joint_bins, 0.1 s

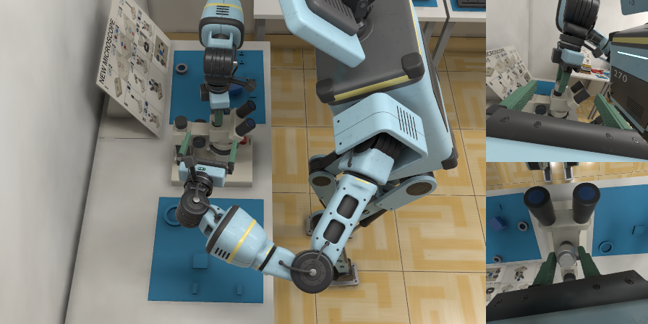R joints 131 5 -97 93 -78 84 -101, 442 54 250, 4 0 -100, -15 99 0, 41. L joints 67 56 -37 101 -32 72 -75, 451 187 307, -17 -98 -8, -98 17 0, 110. Torso joints 410. Base. Camera 370 1084 1585, 0 -55 -84, -100 -1 1

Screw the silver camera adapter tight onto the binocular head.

129 128 127 129 127 128 128 82 128 128 128 128 128 128 128 255 128 128 128 128
